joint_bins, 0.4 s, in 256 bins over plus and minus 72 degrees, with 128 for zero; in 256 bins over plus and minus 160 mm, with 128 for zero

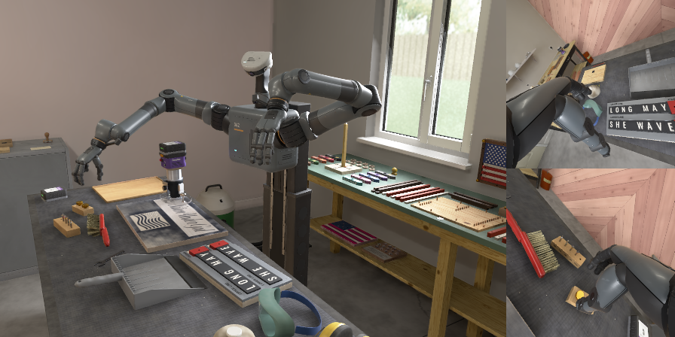R joints 81 90 -94 100 84 -36 28, 639 -400 155, 0 1 -100, 99 11 0, 63, tips 17 7 124, 27 86 125, 6 86 125, -13 40 66. L joints 69 133 -52 116 -77 70 -145, 427 413 374, 0 0 -100, -90 -43 -1, 96, tips 17 13 122, 29 -106 123, 6 -107 125, -18 -107 121. Torso joints 720. Base. Camera 1280 1308 674, -65 -72 -27, -74 67 1

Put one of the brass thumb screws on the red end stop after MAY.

113 114 131 96 153 138 92 170 128 128 128 128 128 128 128 128 128 128 128 128 128 129 128 128 128 128 128 255 128 128 128 128 128 128 128 128 128 128 128 128 128 128 128 128
